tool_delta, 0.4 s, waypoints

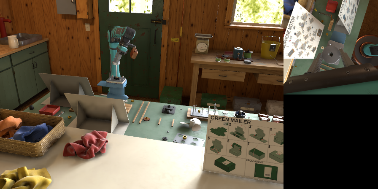R -183 556 1842, -41 90 -13, -30 0 96, 55. Base. Camera 967, 1 41 91, 100 -2 0

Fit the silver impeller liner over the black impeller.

R473500558500500500490
